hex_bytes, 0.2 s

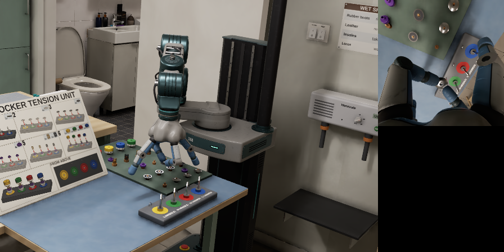R -20 621 1496, 1 100 0, 50 0 -87, 17, tips 0 -18 127, 109 0 149, 0 18 127, -109 0 149. Base. Camera 722, 3 31 95, 100 -9 0

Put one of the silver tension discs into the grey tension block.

6D09E27EC7F481176EEA7800800800800800800800800800800800800800800800
